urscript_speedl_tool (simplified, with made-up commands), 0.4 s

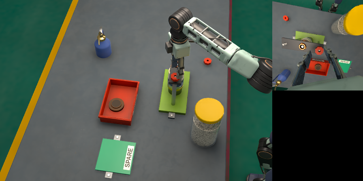R 127 1146 952, 1 100 1, 26 0 -96, 53. Camera 1416, -3 80 59, 100 4 0

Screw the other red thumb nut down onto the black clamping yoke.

speedl(in_tool([0.144, -0.090, -0.015, 0.01, -0.01, -0.78]), a=5)
rq_move(157)
